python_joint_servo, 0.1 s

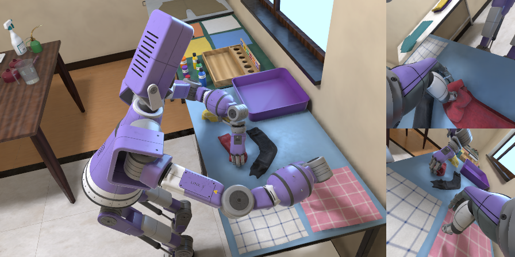R joints 93 25 -58 55 96 -83 -78, 585 -109 854, 0 0 -100, -17 99 0, 48, tips 15 15 124, 21 78 126, 4 79 125, -12 79 122. L joints 64 49 -55 111 78 -72 -53, 390 125 780, 5 12 -99, 18 98 12, 28, tips 15 -27 124, 21 -69 125, 4 -70 125, -12 -67 122. Torso joints 404. Base. Camera 302 -881 1876, -6 75 -66, 99 -3 -13
right.servo_j([1.617, 0.432, -1.020, 0.964, 1.671, -1.455, -1.357])
right.gripper.move(0.048)
right.move_thumb(0.015, 0.015, 0.124)
right.move_index(0.021, 0.078, 0.126)
right.move_middle(0.004, 0.079, 0.125)
right.move_ring(-0.012, 0.079, 0.122)
left.servo_j([1.111, 0.847, -0.964, 1.942, 1.362, -1.257, -0.930])
left.gripper.move(0.028)
left.move_thumb(0.015, -0.027, 0.124)
left.move_index(0.021, -0.069, 0.125)
left.move_middle(0.004, -0.070, 0.125)
left.move_ring(-0.012, -0.067, 0.122)
torso.move(0.404)
base.move(0.000, 0.000, 0.000)

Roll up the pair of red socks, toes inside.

right.servo_j([1.618, 0.431, -1.020, 0.965, 1.670, -1.456, -1.355])
left.servo_j([1.111, 0.847, -0.964, 1.940, 1.362, -1.256, -0.931])
left.gripper.move(0.030)
left.move_thumb(0.015, -0.024, 0.124)
left.move_middle(0.004, -0.069, 0.125)
left.move_ring(-0.012, -0.070, 0.122)
